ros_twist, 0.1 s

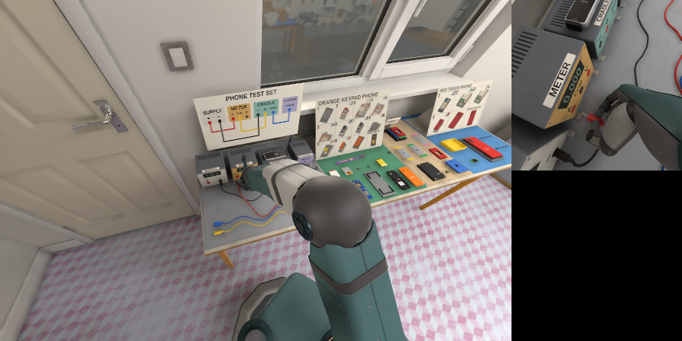R 234 597 29, -31 73 -61, 62 -33 -71, 1, tips 17 36 106, 18 58 107, 7 45 62. Base. Head 46 52. Camera -8 227 696, 43 44 -79, 72 -70 0

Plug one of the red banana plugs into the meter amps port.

twist: {linear: {x: 0.006, y: 0.008, z: -0.005}, angular: {x: -0.19, y: 0.06, z: 0.08}}
gripper: {position: 0.000}
thumb: {thumb_x: 0.000, thumb_y: 0.000, thumb_z: 0.000}
index: {index_x: 0.000, index_y: 0.000, index_z: 0.000}
middle: {middle_x: 0.000, middle_y: 0.000, middle_z: 0.000}
cmd_vel: {linear: {x: 0.000, y: 0.000}, angular: {z: 0.00}}
head: {pan: 0.00, tilt: 0.00}
